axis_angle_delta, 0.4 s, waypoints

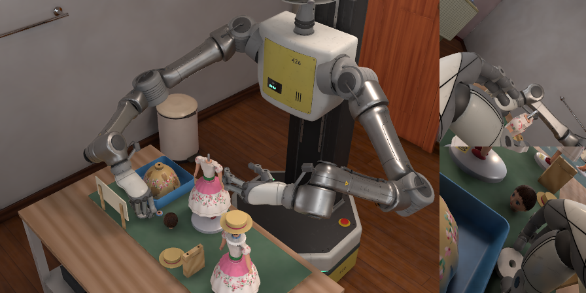R 728 -57 13, 1 3 -100, 5 100 3, 23, tips 15 23 122, 17 77 122, 7 47 76, -11 44 68. L 591 220 262, -29 -95 -7, -96 29 0, 58, tips 13 -14 134, 26 -88 135, 7 -88 136, -11 -44 71. Base. Camera 1463 1016 1239, -56 -56 -61, -70 71 -1

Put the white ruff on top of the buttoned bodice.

right position: 0.0 0.0 0.5; gripper: 0.7; thumb: 0.0 0.5 0.0; index: 0.1 -0.4 0.0; middle: 0.0 0.1 -0.3; ring: 0.0 0.1 -0.3
left position: 0.0 0.0 0.0; gripper: 5.8; thumb: 0.0 0.0 0.0; index: 0.0 0.0 0.0; middle: 0.0 0.0 0.0; ring: 0.0 0.0 -0.1
base: 0.0 0.0 0.0
